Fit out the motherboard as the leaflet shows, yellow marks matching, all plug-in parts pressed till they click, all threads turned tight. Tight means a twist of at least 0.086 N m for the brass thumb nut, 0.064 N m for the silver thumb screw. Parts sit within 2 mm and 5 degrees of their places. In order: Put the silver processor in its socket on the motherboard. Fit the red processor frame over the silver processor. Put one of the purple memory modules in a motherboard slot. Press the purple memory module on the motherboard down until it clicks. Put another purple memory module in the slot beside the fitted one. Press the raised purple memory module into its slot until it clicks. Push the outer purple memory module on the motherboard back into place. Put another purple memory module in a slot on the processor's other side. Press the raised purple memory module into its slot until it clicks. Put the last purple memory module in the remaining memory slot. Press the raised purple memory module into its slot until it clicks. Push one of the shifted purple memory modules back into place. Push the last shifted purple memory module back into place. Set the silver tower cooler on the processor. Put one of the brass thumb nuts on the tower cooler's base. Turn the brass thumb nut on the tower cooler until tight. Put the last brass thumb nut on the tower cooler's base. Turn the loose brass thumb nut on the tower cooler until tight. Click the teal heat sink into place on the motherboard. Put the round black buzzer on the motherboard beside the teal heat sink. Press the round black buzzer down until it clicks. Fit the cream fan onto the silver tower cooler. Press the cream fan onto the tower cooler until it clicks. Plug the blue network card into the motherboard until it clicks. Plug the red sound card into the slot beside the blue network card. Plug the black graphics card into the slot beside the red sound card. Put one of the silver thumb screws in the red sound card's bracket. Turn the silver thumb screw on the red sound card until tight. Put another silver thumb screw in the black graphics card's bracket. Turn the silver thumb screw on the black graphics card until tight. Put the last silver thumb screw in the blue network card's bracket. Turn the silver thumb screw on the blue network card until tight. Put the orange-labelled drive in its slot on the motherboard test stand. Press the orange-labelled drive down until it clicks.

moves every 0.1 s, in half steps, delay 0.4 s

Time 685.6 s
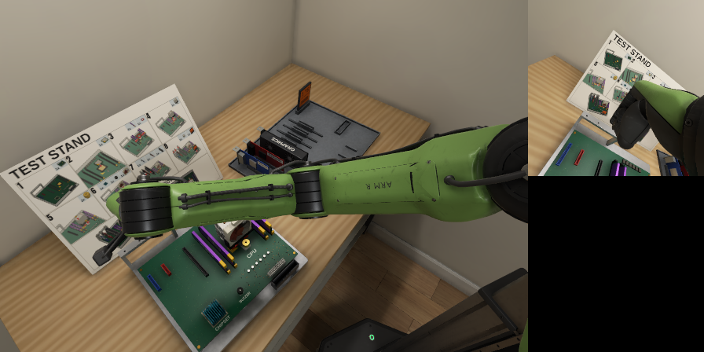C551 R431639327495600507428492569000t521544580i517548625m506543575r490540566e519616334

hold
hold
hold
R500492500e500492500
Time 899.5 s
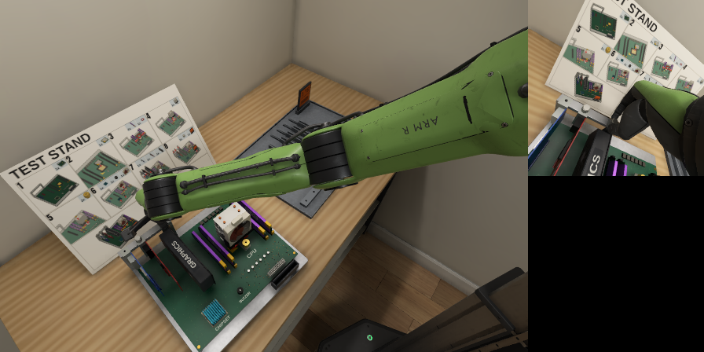C551 R436656343500600500435500576002t515534624i516557625m507544567r490541558e524590332

hold
Rm500501499r500501499
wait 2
Rt501509497i501491497m500500501r500500501
Rt500498500i500502500m500499502r500499502
Rt499495500i501505500m500499503r500499503
Rt496497500i504504500m500500503
Rt492500500i508500500r500500502
Rt490504500i510496500m500500502
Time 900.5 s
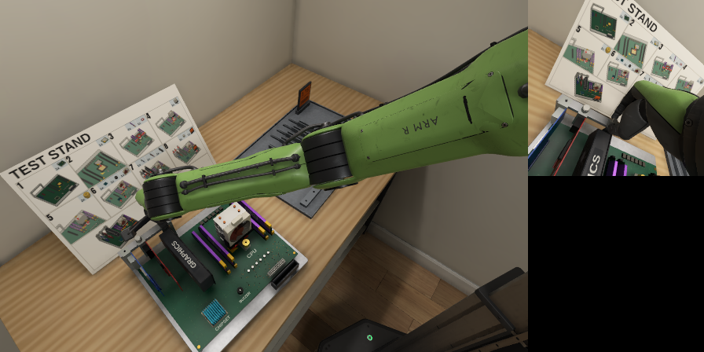C551 R436656343500600500435500576003t515533624i516557625m507545564r490543556e524590332

Rt491506500i508494500r500499502
Rt498507500i502493499m500500502
Rt505510499i496490498
Rt510512498i494488496r500500501
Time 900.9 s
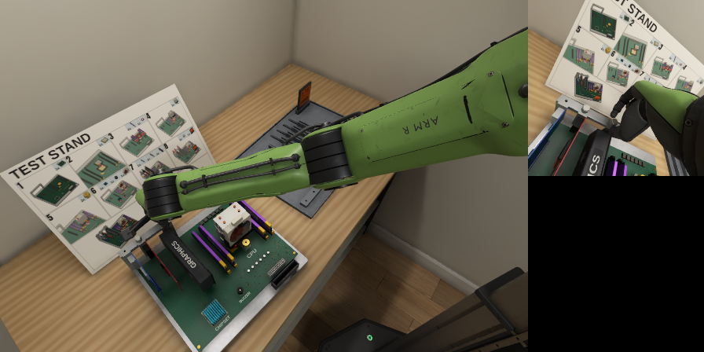C551 R436656343500600500435500576007t509530624i523560625m507545567r490542559e524590332

Rt511508499i495492498
hold
Rt510507498i496493497m500500501
Rt511508498
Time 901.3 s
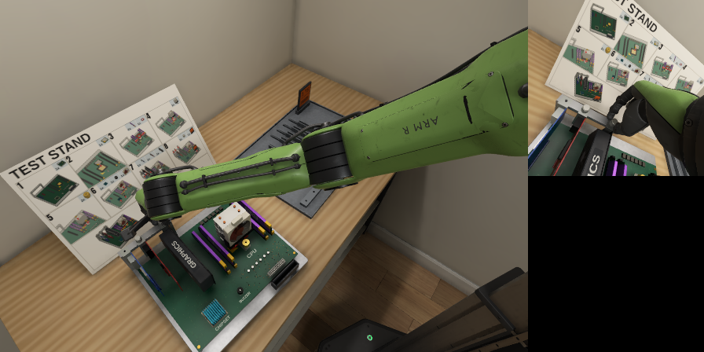C551 R436656343500600500435500576000t505537624i526552625m507545569r490541561e524590332

Rt511509497i497492496
Rt511511496i497491495
Ri496491495
Rt510512496r500500501
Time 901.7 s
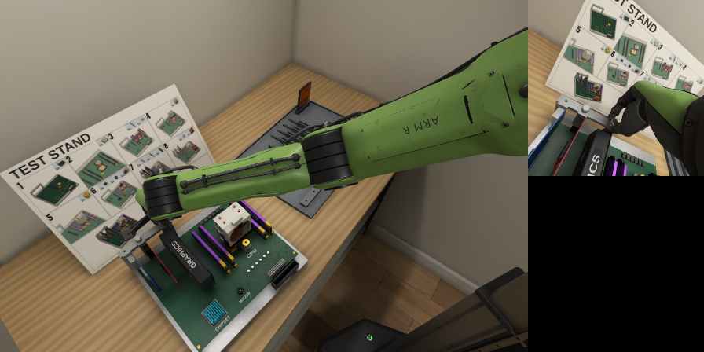C551 R436656343500600500435500576000t507536625i523553626m507545569r490541561e524590332

hold
Rt504500499i498501500
Rt503497499i499504500
Rt501496500i499505500
